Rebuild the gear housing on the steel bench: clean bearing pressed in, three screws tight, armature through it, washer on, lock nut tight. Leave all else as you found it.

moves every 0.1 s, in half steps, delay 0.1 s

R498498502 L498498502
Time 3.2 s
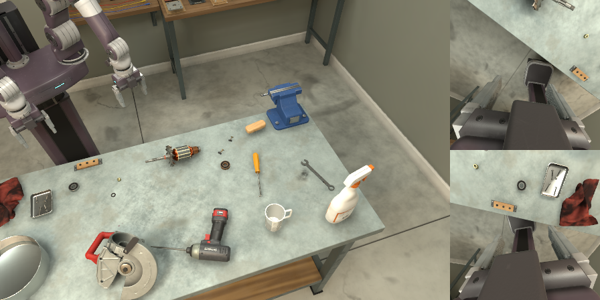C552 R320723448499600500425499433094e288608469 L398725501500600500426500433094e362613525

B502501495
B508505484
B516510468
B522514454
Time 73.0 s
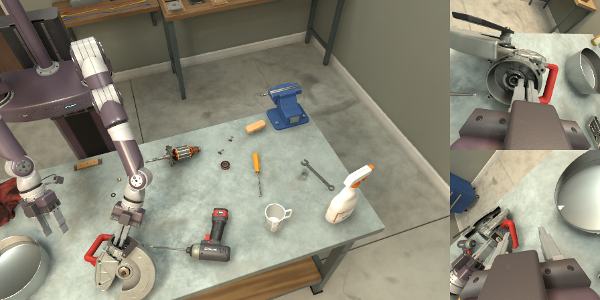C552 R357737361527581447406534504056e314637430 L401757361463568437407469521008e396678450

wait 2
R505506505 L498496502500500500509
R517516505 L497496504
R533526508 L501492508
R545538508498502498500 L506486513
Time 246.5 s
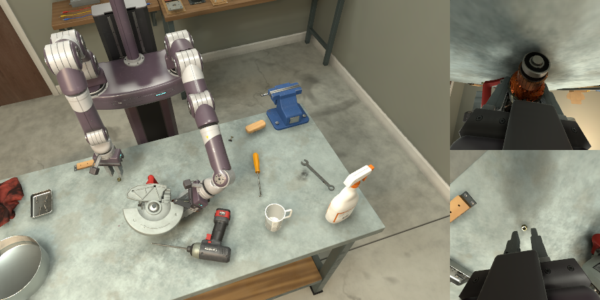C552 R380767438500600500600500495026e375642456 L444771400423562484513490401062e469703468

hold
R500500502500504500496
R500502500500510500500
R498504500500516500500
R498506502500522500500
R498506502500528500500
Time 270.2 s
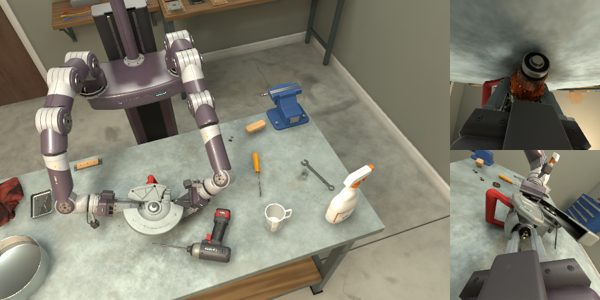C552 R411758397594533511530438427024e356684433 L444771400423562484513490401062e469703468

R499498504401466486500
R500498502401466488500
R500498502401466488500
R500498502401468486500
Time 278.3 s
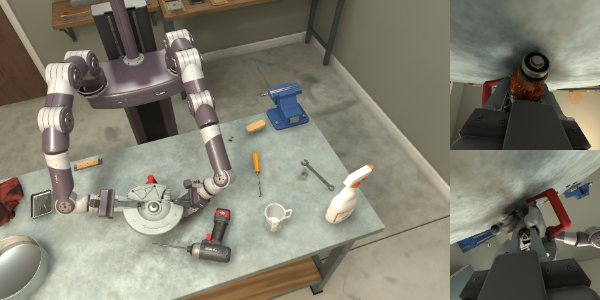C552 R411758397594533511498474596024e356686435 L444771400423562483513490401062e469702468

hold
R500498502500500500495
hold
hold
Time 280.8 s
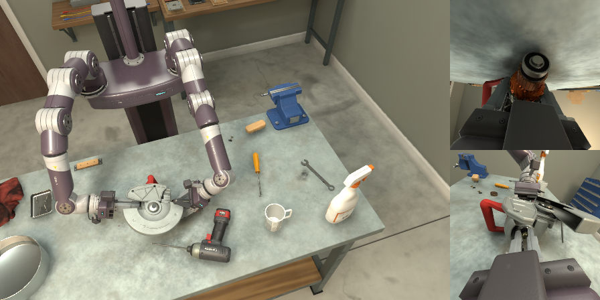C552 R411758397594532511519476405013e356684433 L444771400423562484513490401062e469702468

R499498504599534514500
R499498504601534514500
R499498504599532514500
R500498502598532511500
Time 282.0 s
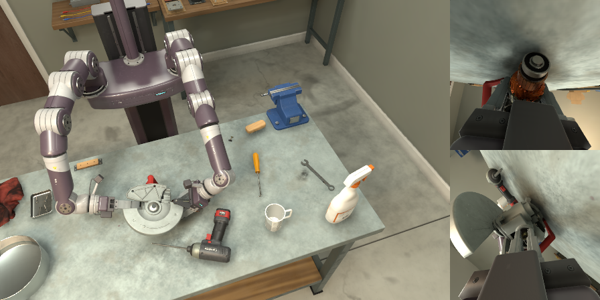C552 R411758397594532511467580551013e356683431 L444771400423562484513490401062e469702468

R500498502520508504511
hold
hold
hold
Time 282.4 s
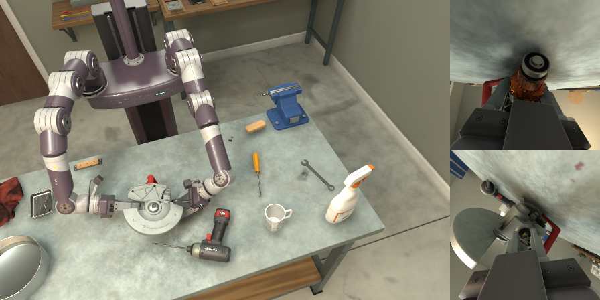C552 R411758397594532511469569566024e356683431 L444771400423562484513490401062e469702468

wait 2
R501498504458486495500
R499498504417472489500
R500500502402466489500
R502502500399466488500
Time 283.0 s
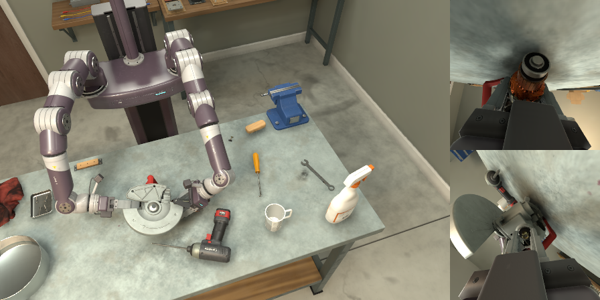C552 R411757397594532511466586538024e356683432 L444771400424562483513489401062e469702468

R504500501399466488500
R502496502401466488500
R499496504401466488500
R499498504401466488500
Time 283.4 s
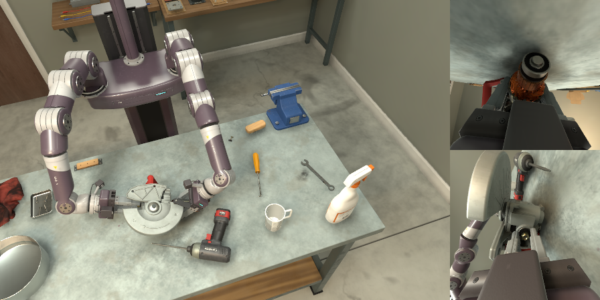C552 R411758397594533511477584451024e356683432 L444771400423562483513490401062e469702468

R500498502399466488500
R500498502401466486500
R500498502401466486500
R500498502401466488500
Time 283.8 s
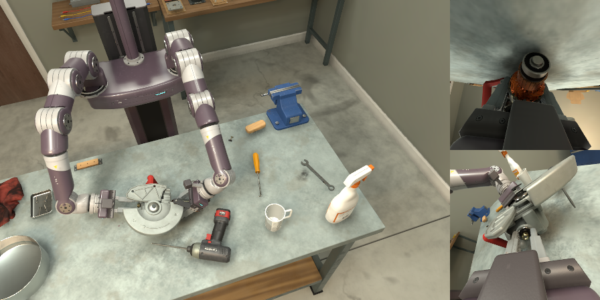C552 R411758397594532511503526404024e356684433 L444771400423562483513490401062e469702468

R499498504402468489500
R499502504401468488500
R502502502401466488500
R502498500401466488500
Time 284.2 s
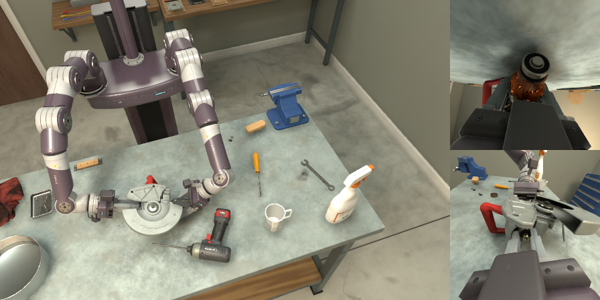C552 R411758397594533511526453416024e356684433 L444771400424562483513490401062e469703468

R500498502401466486500
R500498502401466486500
R502500502401468488500
R504502501401468488500
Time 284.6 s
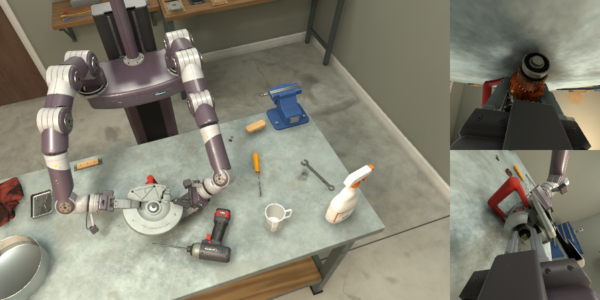C552 R411757397594532512534408480024e356685434 L444771400424563483513490401062e469702468

R502500502401466488500
R499498504401466486500
R498496502401466486500
R500498502399466486500
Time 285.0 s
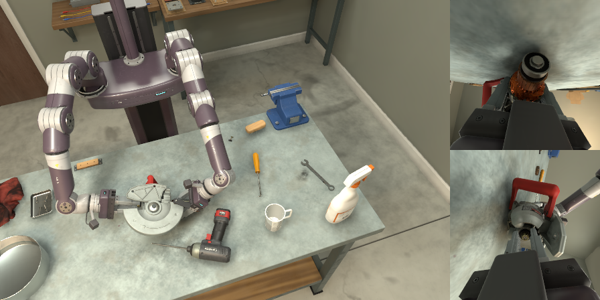C552 R411758397594532511521420556024e356686436 L444771400423562483513490401062e469702468

R500498502401468486500
R500498502409470488500
R500498502442480494500
R499498504480494498500
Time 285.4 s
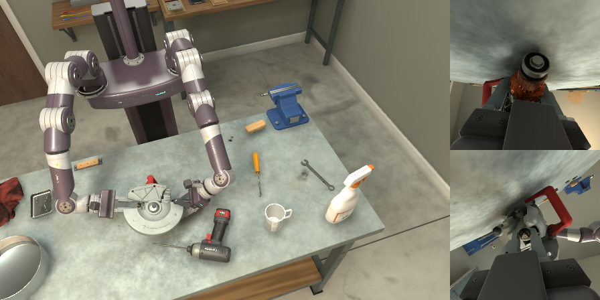C552 R411758397594532511497475597024e356688437 L444771400423562483513490401062e469702468

hold
R500498502500500500495
R502498502
hold
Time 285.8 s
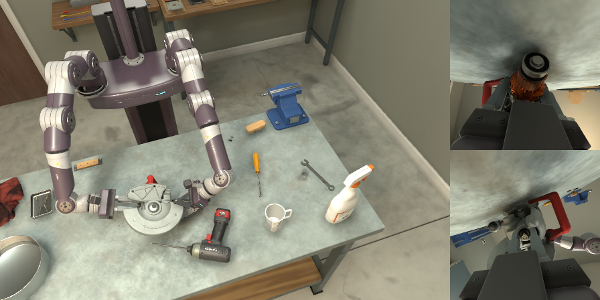C552 R411758397594533511496478598019e356687437 L444771400423562483513490401062e469702468

hold
R500498502500500500481
hold
hold
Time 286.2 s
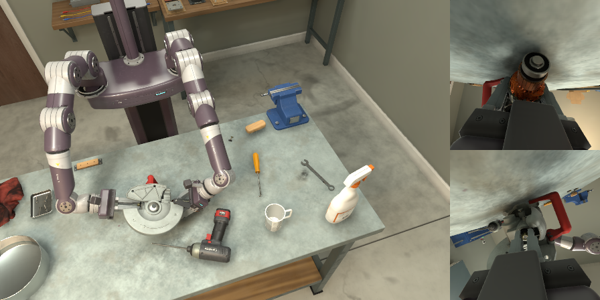C552 R411758397594533511496478598013e356687437 L444771400423562484513490401062e469702468

hold
R499498504508502501500
R499498504542514505500
R499498504580526508500
R500498502598532511500
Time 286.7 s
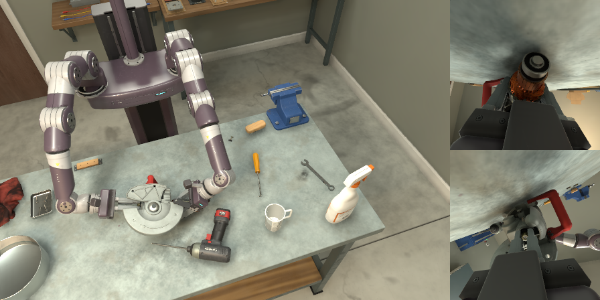C552 R411758397594532511504457590013e356687436 L444771400423562484513490401062e469702468

R500498502599534514500
R500498502599534514500
R500498502597534513500
R500498502599534514500
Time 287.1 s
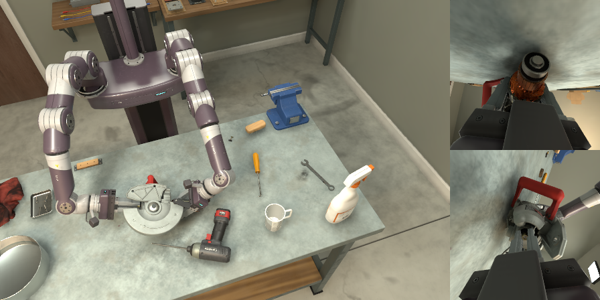C552 R411758397594532512524413542013e356687435 L444771400423562484513490401062e469702468

R500498502601534514500
R500498502599534516500
R500498502597534515500
R500498502599534514500
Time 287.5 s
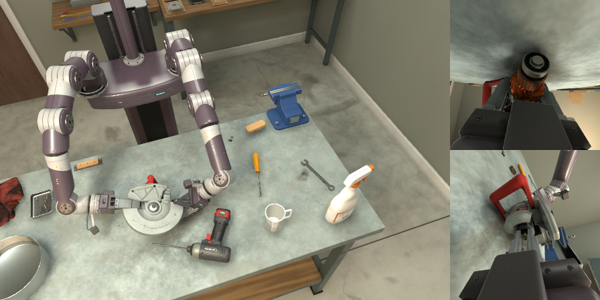C552 R411758397594532512534413464013e356685434 L444771400423562484513490401062e469702468

R500498502599534514500
R500498502599534514500
R500498502597532513500
R500498502599532514500
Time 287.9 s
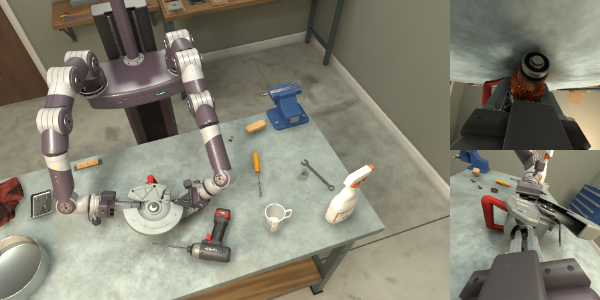C552 R411758397594532511522466408013e356684433 L444771400423562484513490401062e469702468

R500498502601534514500
R500498502599534514500
R500498502597532513500
R500498502599534514500
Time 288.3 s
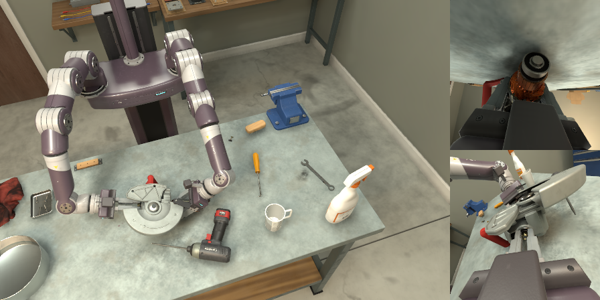C552 R411758397594532511494549413013e356684432 L444771400423562484513490401062e469702468

R500498502599534514500
R500498502599534512500
R502498502599536514500
R502498502601536514500
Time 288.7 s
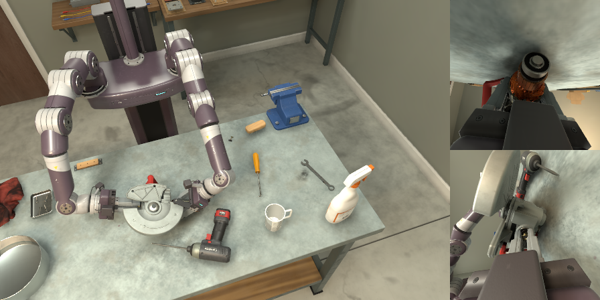C552 R411758397594532512474590465013e356684432 L444771400423562484513490401062e469702468

R502498502597534513500
R500498502599534514500
R500498502591532512500
R500498502555520508500
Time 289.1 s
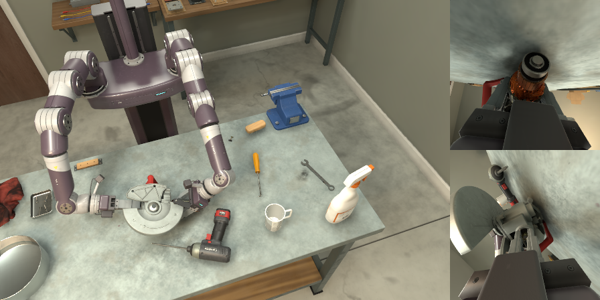C552 R411758397594532511467579551013e356683432 L444771400423562484513490401062e469702468

R500498502520508504511
hold
hold
hold
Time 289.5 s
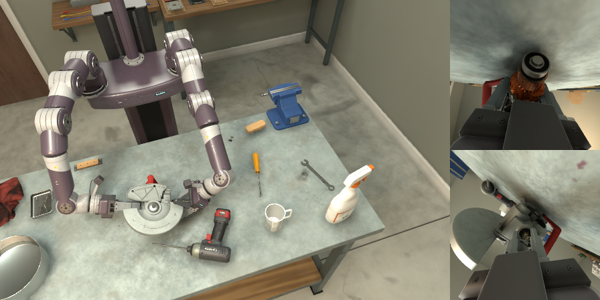C552 R411758397594532511469568566024e356683432 L444771400423562484513490401062e469702468

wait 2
R497500506
R495500505492496499500
R495500505458484495500
R497498504420472492500
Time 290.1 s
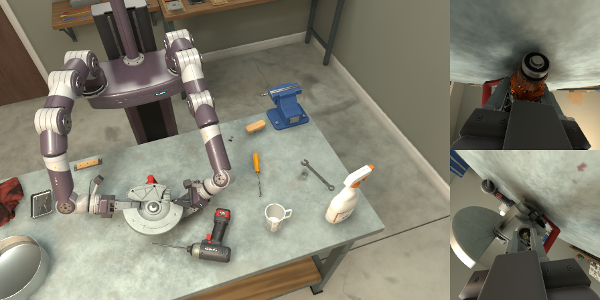C552 R411758397594532511468573560024e356683432 L444771400424562484513489401062e469702468

R500500502402468489500
R502502500399466488500
R504500499399466488500
R502496500401466488500
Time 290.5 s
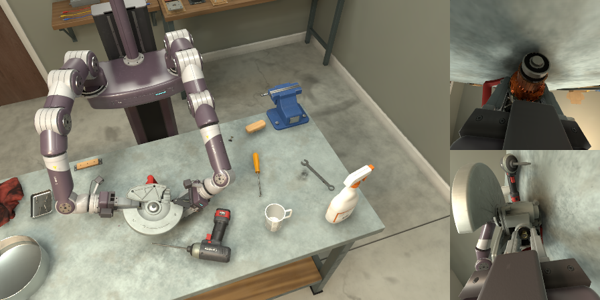C552 R411758397594532511469594489024e356684432 L444771400423562484513490401062e469703468

R499496504401468488500
R499498504403468487500
R500498502401466488500
R500498502401466488500
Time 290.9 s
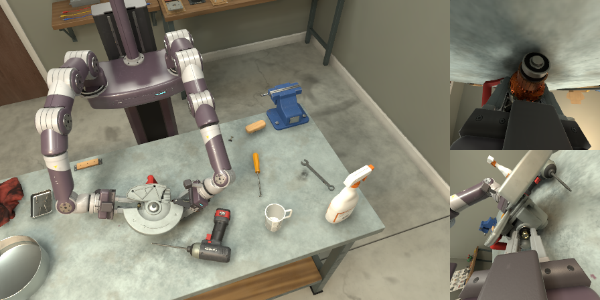C552 R411758397594532511489560421024e356684433 L444771400423562483513490401062e469702468

R500498502401466488500
R500498502401466488500
R500498502401466488500
R500502502402468489500
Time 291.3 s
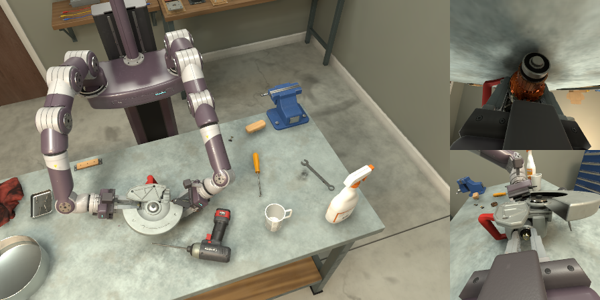C552 R411757397594532511519480404024e356684433 L444771400424563483513489401062e469702468

R502502502401468488500
R502498500401468486500
R500498502401466488500
R500500502401466488500
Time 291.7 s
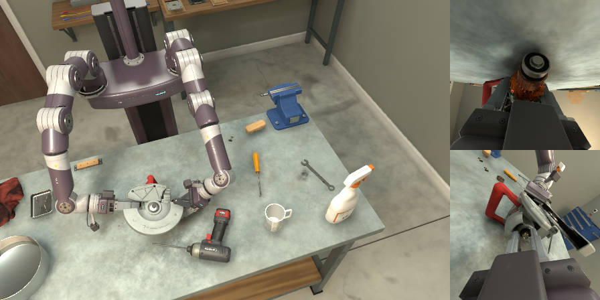C552 R411758397594532511532424443024e356685434 L444771400423562483513490401062e469702468

R502500502401466488500
R504502503401468488500
R502500500401468486500
R500498502399466486500
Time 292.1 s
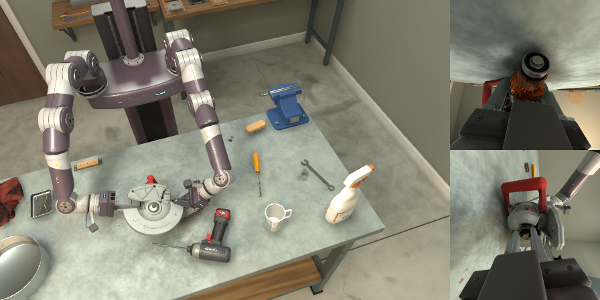C552 R411758397594533511530407519024e356686435 L444771400423562484513490401062e469702468

R497498504399466488500
R499496504401466488500
R500496502401466488500
R500498502407468487495
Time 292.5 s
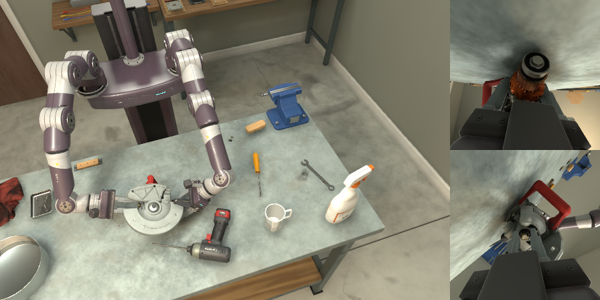C552 R411758397594533511509446584024e356687437 L444771400423562483513490401062e469702468

R502498502445480492500
R504500503482494497500
hold
R500498502500500500500
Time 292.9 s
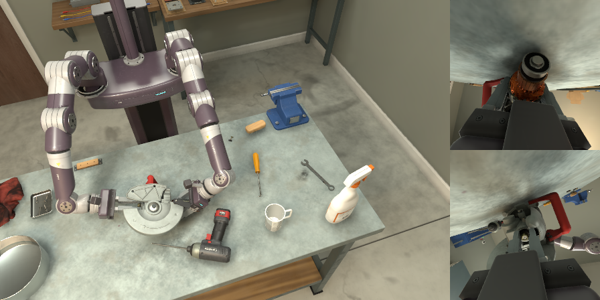C552 R411758397594532511496478597019e356689438 L444771400423562483513490401062e469702468

R500498502500500500481
hold
hold
hold
R499498504506502501500
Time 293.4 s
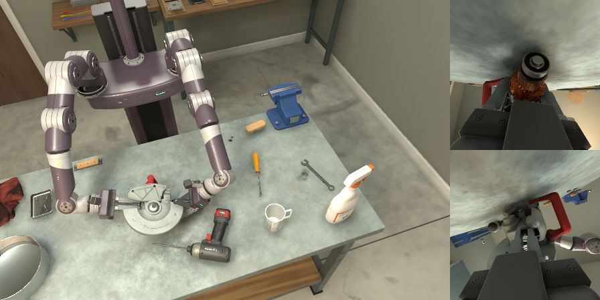C552 R411758397594532511496478597013e356689438 L444771400423562484513490401062e469702468

R499498504542514505500
R499498504579526510500
R499498504595532513500
R500498502599534514500
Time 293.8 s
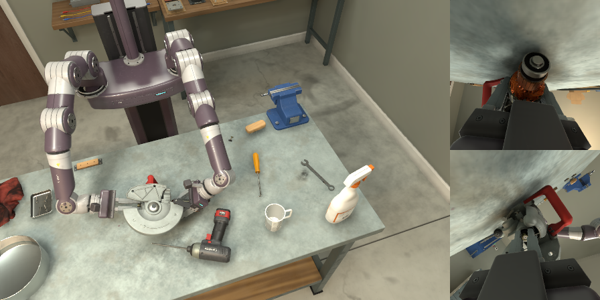C552 R411758397594532511507449586013e356688437 L444771400423562484513490401062e469702468

R500498502599534514500
R500498502599534514500
R500498502599534514500
R500500502599534516500
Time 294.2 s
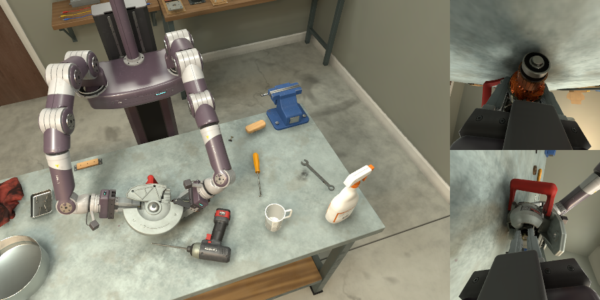C552 R411758397594532512528407523013e356687435 L444771400423562484513490401062e469703468

R500500502597534515500
R500500502599536516500
R500500502601534514500
R500502502599532514500
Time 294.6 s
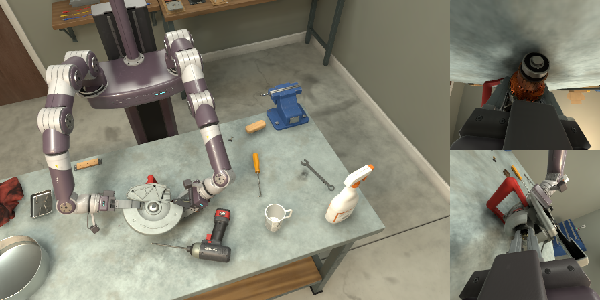C552 R411758397594532511533422447013e356685434 L444771400423562484513490401062e469702468

R500502502599534516500
R500502502599534516500
R499502504599532514500
R499502504599532514500
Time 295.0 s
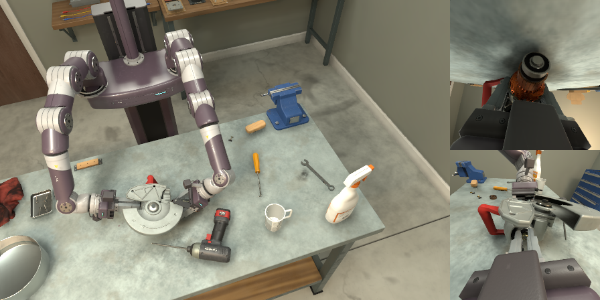C552 R411758397594532511513494401013e356685433 L444771400424563484513490401062e469702468

R499502504601534514500
R501500504599534514500
R501500504599532514500
R501500504599532514500
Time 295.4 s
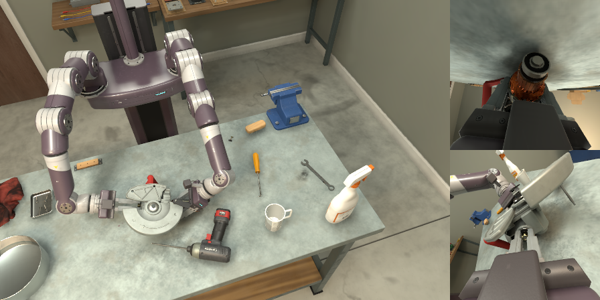C552 R411758397594532511490557418013e356684433 L444771400424562484512490401062e469702468

R499502506599534514500
R499502506599534514500
R499500506599534514500
R501500506599532514500
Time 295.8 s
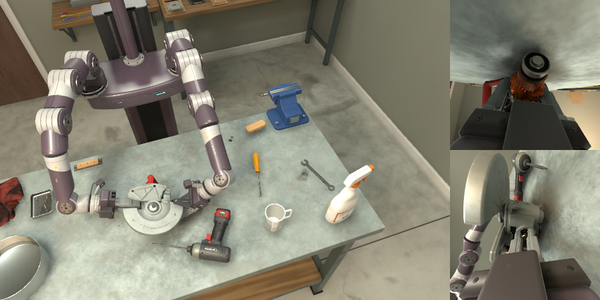C552 R412758397594532511470594485013e356684432 L444771400423562484512490401062e469703468

R501500506599532514500
R499500506591530512500
R499500504557520508500
R499498504522506504511
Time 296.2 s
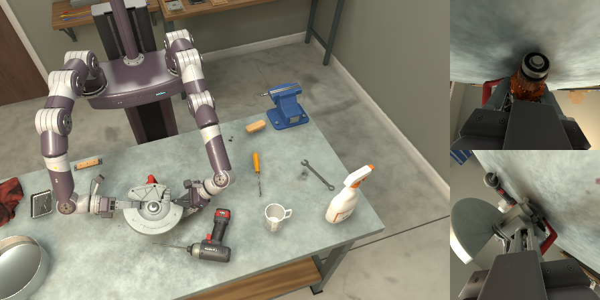C552 R412758397594532511469572562013e356684432 L444771400423562484512490401062e469703468

R499498504504500503500
R497498504
hold
hold
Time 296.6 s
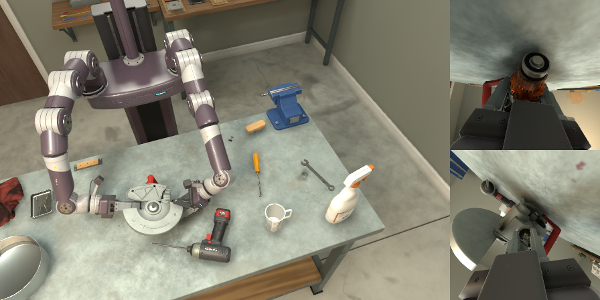C552 R411758397594532511469568566024e356683432 L444771400424562484512489401062e469702468

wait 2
R499498504456486494500
R499498504414470491500
R499502504400466490500
R502504500399466488500
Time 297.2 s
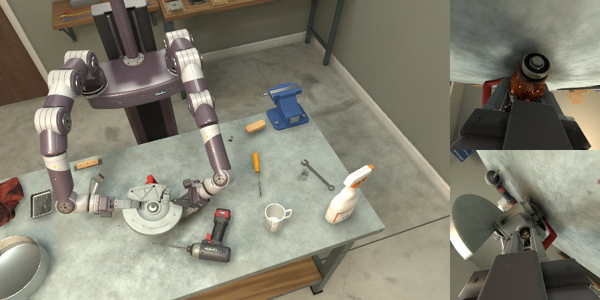C552 R411757397594532511466586538024e356683432 L444771400424563483513489401062e469702468

R506504499397464487500
R504498501399466488500
R499496504399466488500
R497498504399466488500
